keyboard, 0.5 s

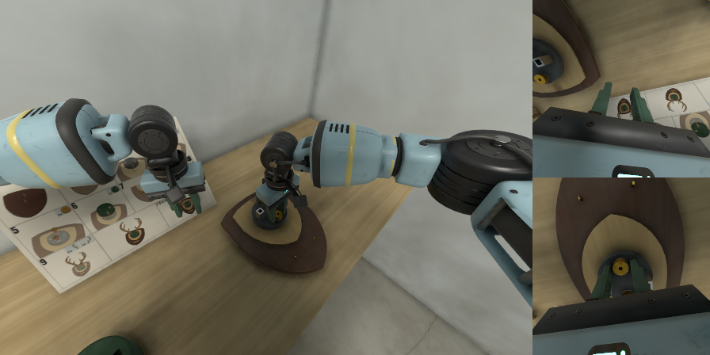R 31 441 338, 1 100 0, -73 0 -68, 32. L -187 365 290, 0 100 0, -97 1 -24, 34. Base. Head 0 42. Camera 1368, 0 67 74, 100 0 0

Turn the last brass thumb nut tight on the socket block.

R> e6 x12
